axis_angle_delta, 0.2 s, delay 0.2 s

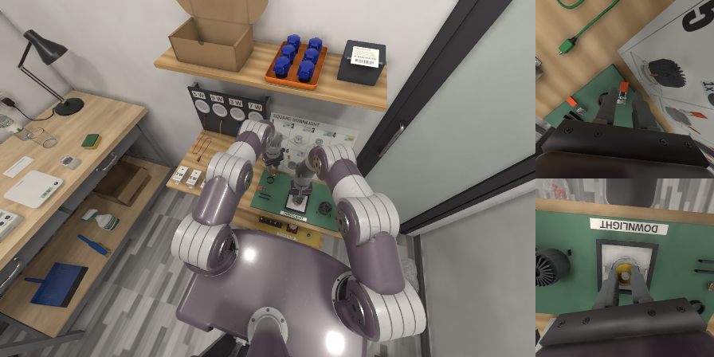R 435 6 900, -9 -3 -100, -27 96 -1, 24. L 562 176 910, 0 0 -100, 69 -72 0, 29. Base. Camera 9 22 1763, 49 16 -86, 31 -95 0

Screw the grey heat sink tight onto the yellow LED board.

right position: 0.2 -1.2 3.1; rotation: 0.07 -0.01 1.00 21.0; gripper: 5.7
left position: 0.0 0.0 0.0
base: 0.0 0.0 0.0
